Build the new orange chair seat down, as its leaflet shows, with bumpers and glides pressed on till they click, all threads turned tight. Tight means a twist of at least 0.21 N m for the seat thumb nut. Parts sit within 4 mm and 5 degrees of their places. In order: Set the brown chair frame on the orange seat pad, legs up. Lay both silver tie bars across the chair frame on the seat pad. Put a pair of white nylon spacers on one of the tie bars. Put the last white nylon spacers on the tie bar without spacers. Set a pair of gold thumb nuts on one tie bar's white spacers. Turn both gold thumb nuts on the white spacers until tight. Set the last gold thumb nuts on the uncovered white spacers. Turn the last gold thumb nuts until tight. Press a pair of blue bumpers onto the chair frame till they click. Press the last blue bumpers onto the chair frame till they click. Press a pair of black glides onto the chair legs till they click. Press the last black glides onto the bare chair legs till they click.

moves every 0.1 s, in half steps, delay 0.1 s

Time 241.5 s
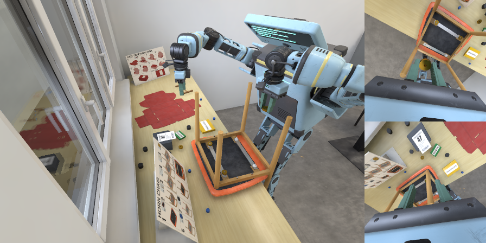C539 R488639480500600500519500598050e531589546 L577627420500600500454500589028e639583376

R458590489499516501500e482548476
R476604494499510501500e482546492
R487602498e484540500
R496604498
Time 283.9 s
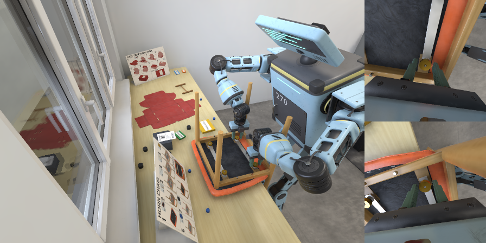C539 R571725479499600500599501515038e544625535 L583724425500600499598501519038e597648353

R500500500500534500500 L500500500500534500500
R500500500500560500500 L500500500500560500500e488478505
R501500501500582500500 L500500500499582499500
R501500501500596500500 L500500500499596499500
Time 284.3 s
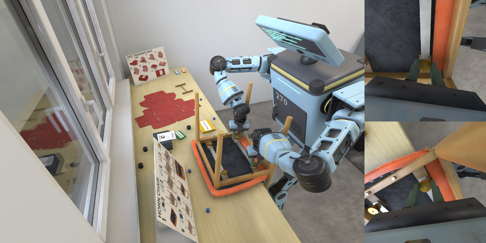C539 R571725479499600500599501489028e544627537 L583724425500600499600500493027e596646353

R501502501500606500492 L500500500501604499493
R501502501500610500500 L500500500500610497500e484466512
R503500500500610500500 L500500500500610497504
R503500500499608501500e506530519 L500500500499608499500
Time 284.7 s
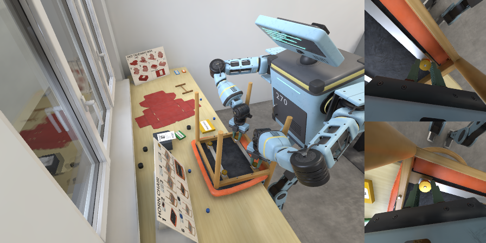C539 R571725479500600500563501423027e545635542 L583724425500600499567500425027e593640355

R503500500499608501500 L500500500499610499500
R501502499500610500500 L500500500499610499500
R501502499500610500500 L500500500499610499500e483464520
R501502499499610501504 L499500501499610499500
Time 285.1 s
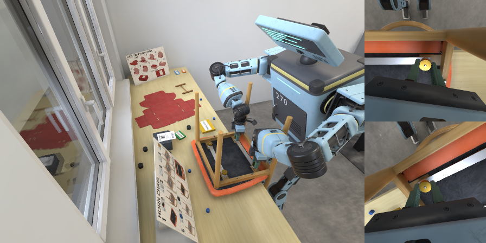C539 R571725479499600501486500401027e546642546 L583724425500600499490499400027e590633358

R501502499499610501500e510530515 L499500501499610499500
R501500499499608501500 L499500501501608499500
R501500499499602501500 L499498501501602499500
R501500499499582501500 L499498501500582500500
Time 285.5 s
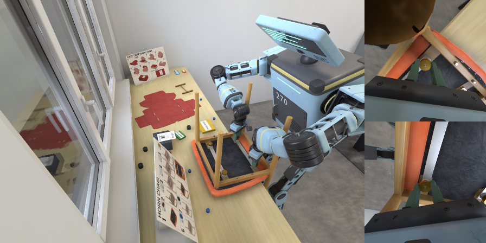C539 R571725479500600501418500443027e548648549 L583724425500600499421499439027e586626362

R501500499499558501500 L499498501500558500500
R501500499499530501500 L499498501500532500500
R501500499499510501500
hold
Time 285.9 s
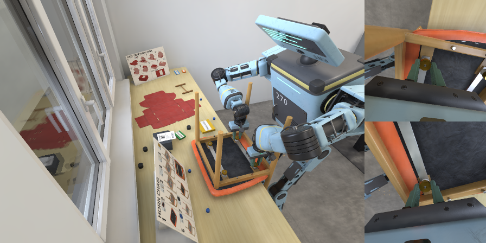C539 R571725479500600500401500485027e550653551 L583724425499600499402499481027e585622365

hold
R501500499500484500511e495490494 L499498501500484500511
R501500499500464500500 L499498501500464500500
R500500500500440500500 L500500500500438500500
